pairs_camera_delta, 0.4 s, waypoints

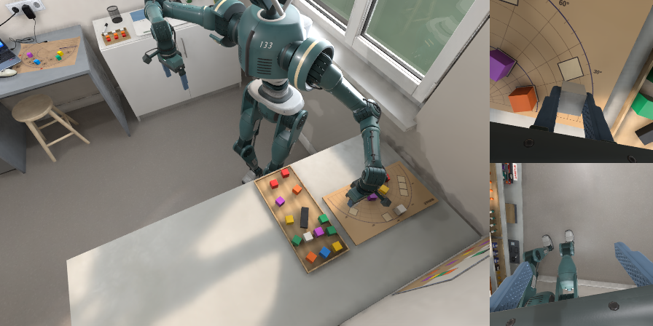R -285 -348 1072, 3 55 83, -71 -57 41, 110. L 448 160 1050, 3 55 84, -88 41 -24, 29. Base. Camera 1050, -3 -55 -83

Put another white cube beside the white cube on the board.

R: position x=+0 y=+0 z=+0 | L: position x=+110 y=+28 z=-16 rotation rx=+0.1 ry=+1.2 rz=+1.3 grip=-8 | base forward=+0 left=+0 turn_left=+0.0
